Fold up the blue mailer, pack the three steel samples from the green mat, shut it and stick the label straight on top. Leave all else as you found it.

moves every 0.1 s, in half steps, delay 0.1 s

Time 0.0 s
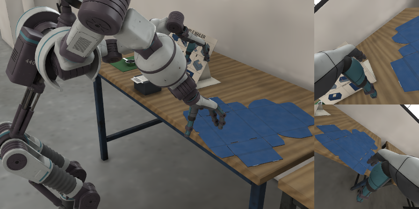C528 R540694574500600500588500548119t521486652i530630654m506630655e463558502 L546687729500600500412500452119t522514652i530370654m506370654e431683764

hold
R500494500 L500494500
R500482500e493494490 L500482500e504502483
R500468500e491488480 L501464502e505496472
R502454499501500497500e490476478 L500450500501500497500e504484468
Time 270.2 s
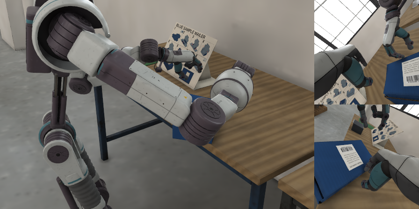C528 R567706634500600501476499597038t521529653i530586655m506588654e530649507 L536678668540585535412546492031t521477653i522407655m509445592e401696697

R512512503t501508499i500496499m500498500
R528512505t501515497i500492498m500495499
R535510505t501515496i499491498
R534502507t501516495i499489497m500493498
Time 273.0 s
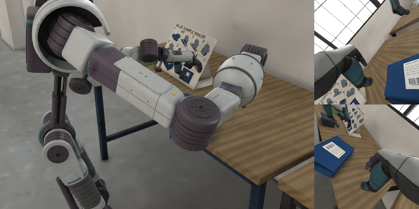C528 R582673593501600501528499596049t521523653i529593655m506593655e521628470 L536678669541584535412546492031t521477653i522407655m509445592e401697697

R502502506498500501500
R501500502
hold
hold
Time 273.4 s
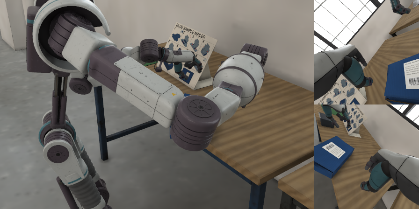C528 R582673594500600500528500596049t521523653i529593655m506593655e521628471 L536679669540585535412546491031t521477653i522407655m509445592e401697697

hold
R461504517498500496500t500498500i500502500m500503500 L513502510501514506500t500497500i500503500
R421508534498498494500t500494500i500506500m500506500 L526504519501528513500t500496500i500505500
R398508546499498492500t500491500i500509500m500509500 L531500526500536515500t500496500
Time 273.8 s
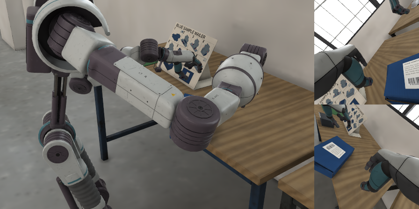C528 R580673594501600500528500596050t521522653i529593655m506593655e521629470 L537679669540585534411544495030t521477653i522407655m509445592e401695699

R398508546499498492500t500490500i500510500m500510500 L528502525498538516500t500496500i500503500
R401508543499496494500t500489500i500511500m500510500 L528502525498538516500i500504500
R402510540498496494500t500489500i500511500m500511500 L532502523498538516500t500501500i500501500
R402510540498498494500t500489500i500511500m500511500e505520517 L532500523498538516500t500499500i500502500
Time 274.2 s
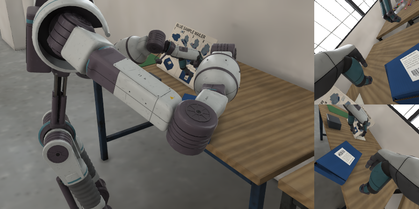C528 R559675604507600499527500596074t521511653i530605655m506605655e519632470 L543680674538589524408534519023t522472653i522412655m509445592e406683718

R403506542499498494500t500489500i500510500m500511500 L532500523500536515500i500499500
R401508543499498494500t500489500i500510500m500511500 L531502526498536516500
R401508543498496494500 L532502523498538516500
R400508541498496494500m500503499 L532500523497538514500
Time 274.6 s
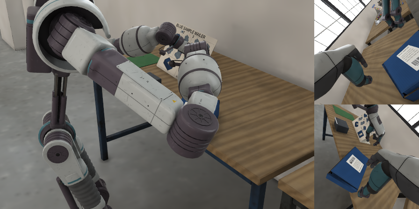C528 R538677612512599498525499597103t521496654i530620655m506620655e520638475 L549681678532593516412523542022t522471653i522413655m509445592e413668732

R403508542497498493500m500501499 L532502523497536514500
R405510543499498492500 L532502523498536516500
R411512545499496492500e511546571 L533502525500536515500
R424520551499496492500e512544578 L534502522500536515500
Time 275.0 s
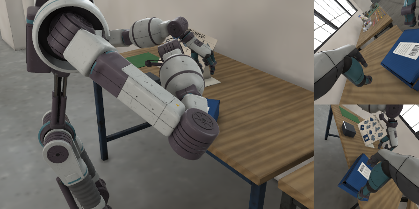C528 R518679621517598496524500597110t521493653i530623655m506623654e522647487 L555682682525597508424514564022t522471653i522412655m509445592e423658739

R442532558497496493500 L533504521498536516500
R463546566498496490500 L533504521499536518500
R480554570497496488500 L533504521501536517500
R495562568497494488500 L531504521500536515500
